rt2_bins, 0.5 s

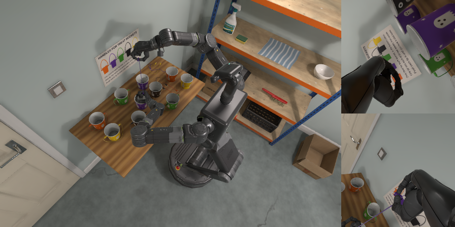R 533 139 1343, 25 18 -95, 78 55 31, 0, tips 18 36 107, 19 54 108, 6 45 62, -10 43 56, -22 42 51. L 565 173 993, 86 50 -12, -50 87 0, 0, tips 17 -40 106, 19 -49 108, 7 -45 63, -10 -43 56, -22 -42 51. Base. Camera -79 730 2143, 26 -45 -85, -80 -60 7

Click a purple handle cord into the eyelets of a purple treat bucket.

0 128 128 128 128 128 128 254 128 128 128 128 128 128 128 128 128 128 128 128 128 128 128 128 128 128 128 128 128 255 128 128 128 128 128 128 128 128 128 128 128 128 128 128 128 128 128 128
